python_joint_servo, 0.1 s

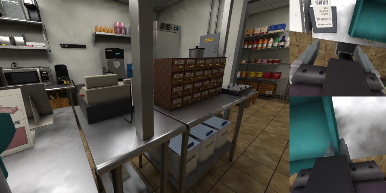R joints -23 40 27 105 53 -6 -30, 414 -59 81, 21 -1 -98, 0 -100 1, 13. L joints 11 3 28 123 5 18 -16, 359 244 242, 14 0 -99, 0 -100 0, 94. Torso joints 811. Base. Camera 36 -270 382, 81 -52 -28, -55 -84 -3
right.servo_j([-0.401, 0.704, 0.475, 1.835, 0.923, -0.108, -0.526])
right.gripper.move(0.013)
left.servo_j([0.199, 0.054, 0.487, 2.142, 0.083, 0.320, -0.278])
left.gripper.move(0.094)
torso.move(0.811)
base.move(0.000, 0.000, 0.000)

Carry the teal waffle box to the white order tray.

right.servo_j([-0.298, 0.493, 0.703, 1.811, 0.799, -0.093, -0.503])
right.gripper.move(0.007)
left.servo_j([0.199, 0.059, 0.467, 2.153, 0.082, 0.323, -0.275])
torso.move(0.809)
